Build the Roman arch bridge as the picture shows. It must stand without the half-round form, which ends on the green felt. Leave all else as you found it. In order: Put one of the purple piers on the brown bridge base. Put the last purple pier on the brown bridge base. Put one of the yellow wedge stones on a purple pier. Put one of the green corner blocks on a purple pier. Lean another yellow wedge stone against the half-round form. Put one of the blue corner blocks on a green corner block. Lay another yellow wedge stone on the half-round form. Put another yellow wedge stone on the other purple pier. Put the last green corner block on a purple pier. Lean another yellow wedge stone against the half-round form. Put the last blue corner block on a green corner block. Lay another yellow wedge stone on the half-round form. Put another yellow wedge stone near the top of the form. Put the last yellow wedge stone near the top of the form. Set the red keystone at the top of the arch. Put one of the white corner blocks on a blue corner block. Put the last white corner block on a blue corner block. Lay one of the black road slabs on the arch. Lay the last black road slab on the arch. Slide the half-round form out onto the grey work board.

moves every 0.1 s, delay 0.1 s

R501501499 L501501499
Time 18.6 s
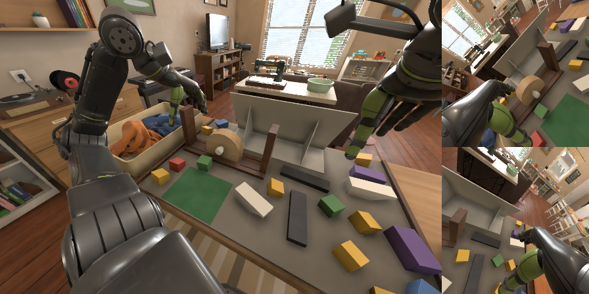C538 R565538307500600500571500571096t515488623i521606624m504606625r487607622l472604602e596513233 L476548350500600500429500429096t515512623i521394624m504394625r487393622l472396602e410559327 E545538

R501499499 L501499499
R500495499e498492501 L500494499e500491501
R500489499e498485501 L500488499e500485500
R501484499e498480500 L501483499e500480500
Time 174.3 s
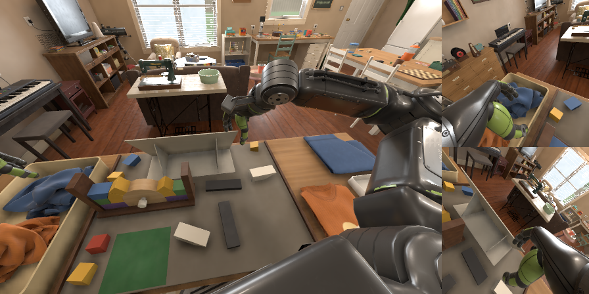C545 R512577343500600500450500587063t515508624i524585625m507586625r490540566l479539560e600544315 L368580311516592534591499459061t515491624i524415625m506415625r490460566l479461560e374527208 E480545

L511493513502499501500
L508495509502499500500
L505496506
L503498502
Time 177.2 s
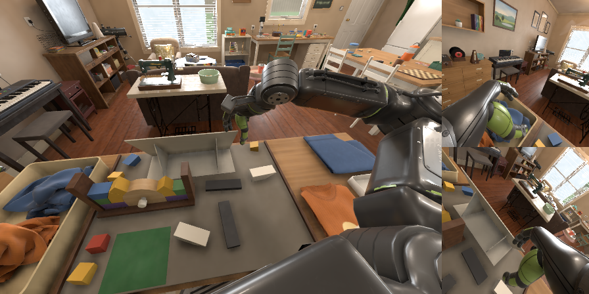C545 R512576343500600500450500587063t515508624i524585625m507586625r490540566l479539560e600544315 L362567305514564575594516468061t515491624i524415625m506415625r490460566l479461560e376583195 E480545

L516520529494498503500e499516544
L518524534492499503500e505526555
L520527538491500503500
L520530539491500502500
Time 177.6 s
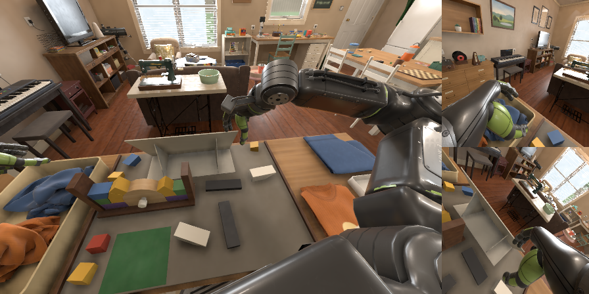C545 R512577343500600500450500587063t515508624i524585625m507586625r490540566l479539560e600544315 L369577319508572569594518470061t515491624i524415625m506415625r490460566l479461560e375587213 E480545

L518531538491500500500
L516533536491500500500
L515534535492500500500
L514535534492500499500
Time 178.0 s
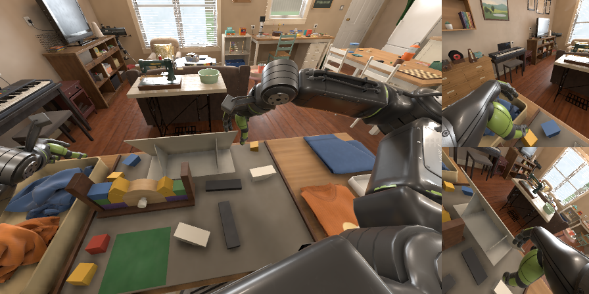C545 R512577343500600500450500587063t515508624i524585625m507586625r490540566l479539560e600544314 L376591335508581558594514468061t515491624i524415625m506415625r490460566l479461560e381594233 E480545

L512536533492500498500
L511538532493500498500e517502531
L510539531494500498500
L509540529495501498500
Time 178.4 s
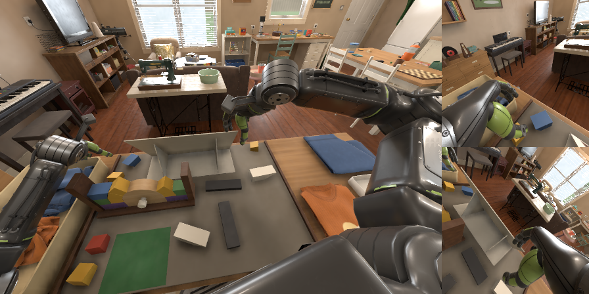C545 R512577343500600500450500587063t515508624i524585625m507586625r490540566l479539560e600544314 L381607350510588547594507466061t515491624i524415625m506415625r490460566l479461560e389597248 E480545

L509539525495501498500
L507535520497500498500
L505529515
L502521509500500499500
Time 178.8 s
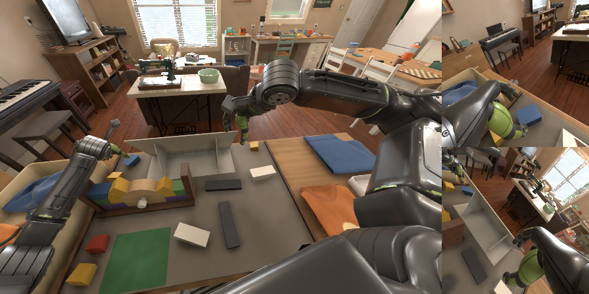C545 R512577342500600500450500587063t515508624i524585625m507586625r490540566l479539560e600544314 L385624361514591540594501465061t515491624i524415625m506415625r490460566l479461560e397599258 E480545

L501513505
L500506502
hold
hold
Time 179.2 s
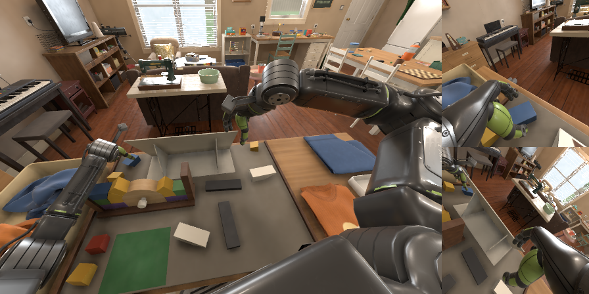C545 R512577342500600500450500587063t515508624i524585625m507586625r490540566l479539560e600544314 L386630365515591540594500465061t515491624i524415625m506415625r490460566l479461560e400600260 E480545

hold
hold
L499501498
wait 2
L499500499
hold
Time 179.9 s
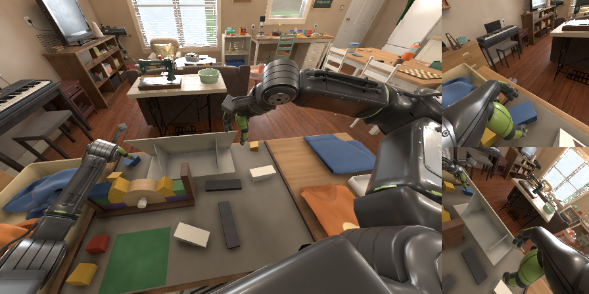C545 R512577343500600500450500587063t515508624i524585625m507586625r490540566l479539560e600544314 L386630364515591540594501465061t515491624i524415625m506415625r490460566l479461560e400600260 E480545

hold
L500504500500499500500
L499509501
L499515502500499499500
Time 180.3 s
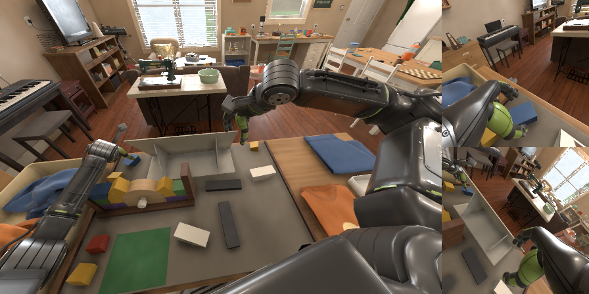C545 R512577343500600500450500587063t515508624i524585625m507586625r490540566l479539560e600544314 L385632365514591540594500466061t515491624i524415625m506415625r490460566l479461560e401600260 E480545

L500518504500499498500
L501517505
L502514505t500494500i500505500m500505500
L501510503
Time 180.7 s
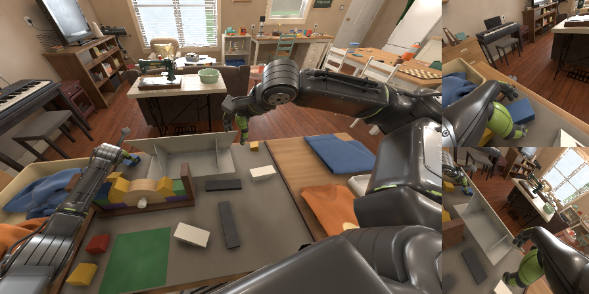C545 R512577343500600500450500587063t515508624i524585625m507586625r490540566l479539560e600544314 L385638367516590540594498466061t515491624i524415625m506415625r490460566l479461560e403601262 E480545

L501506501i500505500m500505500
L501503500t500496500i500505500m500505500
Lt500496500i500505500m500505500
Lt500496500i500505500m500505500
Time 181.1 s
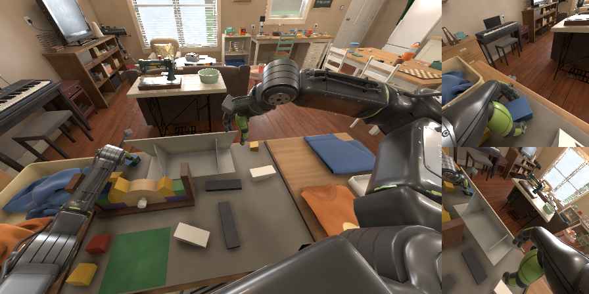C545 R512577342500600500450500587063t515508624i524585625m507586625r490540566l479539560e600544314 L386640368516590540594499466046t515484624i524423625m506423625r490460566l479461560e405601263 E480545

Lt500496500i500505500m500505500
Lt500501500i500501500m500502500
Lt500494499i500502499m500502499r500500499
Lt500487498i499505499m500504499r500500497l500500497
Lt501482497i499508499m500507498l501500497
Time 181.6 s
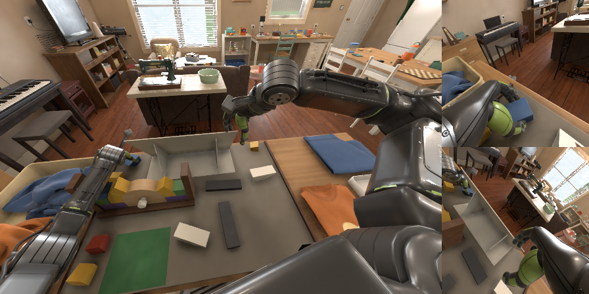C545 R512577342500600500450500587063t515508624i524585625m507586625r490540566l479539560e600544314 L386641368516590540594499466041t515482624i524425625m506425625r490460565l479461559e405601263 E480545

L499499499r500500497
L499492498t501483497i499510499m500509498r500500497l501499497
L499483495r500500497e491493498
L504474488500504500500r500500497l500500498e484494491
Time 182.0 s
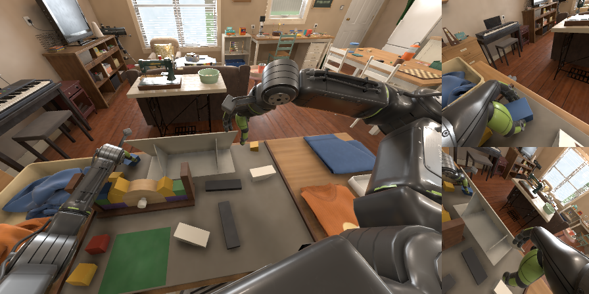C545 R512577342500600500450500587063t515508624i524585625m507586625r490540566l479539560e600544314 L386638367516590540594499467040t515481624i523426626m506426625r490460561l479460555e404601263 E480545

L511468480500510500500r500500497l500500498
L521469471499518500500
L529472464499524500500
L533474462500527500500t502482496r499499498l500499498
